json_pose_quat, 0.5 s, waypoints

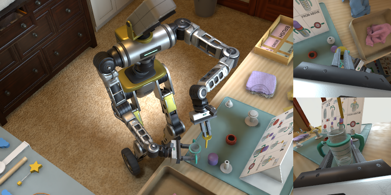R 510 -7 799, 50 85 -16, 86 -51 1, 55. L 551 27 989, 48 -7 -88, -15 -99 0, 12. Base. Camera 1301 -578 2360, -60 27 -75, 49 87 -8
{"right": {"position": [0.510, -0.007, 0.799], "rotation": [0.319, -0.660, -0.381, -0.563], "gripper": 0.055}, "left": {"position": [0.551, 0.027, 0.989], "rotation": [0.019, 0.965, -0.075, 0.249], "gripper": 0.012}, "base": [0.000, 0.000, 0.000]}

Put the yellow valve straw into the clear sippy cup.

{"right": {"position": [0.510, -0.008, 0.799], "gripper": 0.045}, "left": {"position": [0.508, -0.005, 0.985], "rotation": [0.028, 0.964, -0.094, 0.247], "gripper": 0.008}}
